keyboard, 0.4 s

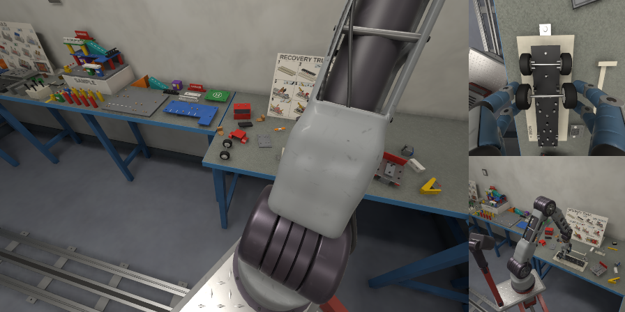R 300 522 517, -1 100 -1, 25 1 97, 83, tips 18 -50 147, 18 49 147, -18 49 147, -18 -50 146. Base. Camera 1400, 0 73 68, 100 0 0

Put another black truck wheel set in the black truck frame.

> f24 x15
